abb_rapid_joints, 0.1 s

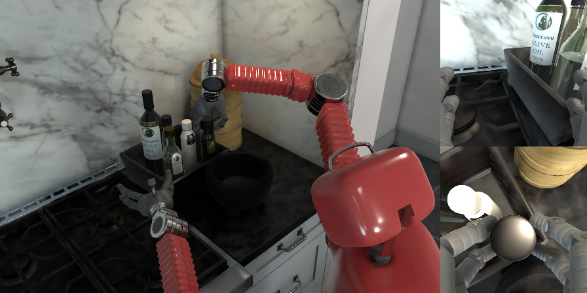R joints 11 114 7 93 -89 92 -19, 425 -651 217, 16 -39 -91, -93 -38 0, 34, tips 18 -25 146, 18 26 147, -18 27 146, -18 -26 147. L joints 82 -21 -78 54 -151 15 -49, 591 -422 141, 45 -89 -10, -89 -46 2, 126, tips 18 74 147, 18 -74 147, -18 -74 147, -18 73 147. Torso joints 362. Camera 283 557 907, 7 -84 -54, -100 -6 -4
T_ROB_R: MoveAbsJ [10.7,113.9,7.1,93.3,-89.2,92.1,-18.7], vmax, fine, tool0;
T_ROB_R: g_MoveTo 34.4;
T_ROB_R: Set_thumb [18.4,-24.8,146.5];
T_ROB_R: Set_index [18.4,25.6,146.7];
T_ROB_R: Set_middle [-18.4,27.0,146.2];
T_ROB_R: Set_ring [-18.4,-25.6,146.7];
T_ROB_L: MoveAbsJ [82.3,-20.7,-78.1,54.4,-150.6,15.3,-48.6], vmax, fine, tool0;
T_ROB_L: g_MoveTo 126.1;
T_ROB_L: Set_thumb [18.4,73.9,146.6];
T_ROB_L: Set_index [18.4,-74.1,146.5];
T_ROB_L: Set_middle [-18.4,-74.1,146.5];
T_ROB_L: Set_ring [-18.4,73.4,146.7];
Set_torso [362.3];

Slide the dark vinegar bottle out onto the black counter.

T_ROB_R: MoveAbsJ [10.5,113.9,7.2,93.1,-89.2,92.1,-18.8], vmax, fine, tool0;
T_ROB_R: g_MoveTo 26.0;
T_ROB_R: Set_thumb [18.4,-19.8,146.5];
T_ROB_R: Set_index [18.4,20.6,146.7];
T_ROB_R: Set_middle [-18.4,23.0,146.2];
T_ROB_R: Set_ring [-18.4,-20.6,146.7];
T_ROB_L: MoveAbsJ [82.3,-20.8,-78.6,54.3,-151.0,15.4,-49.0], vmax, fine, tool0;
T_ROB_L: Set_thumb [18.4,74.0,146.6];
T_ROB_L: Set_ring [-18.4,75.2,145.9];
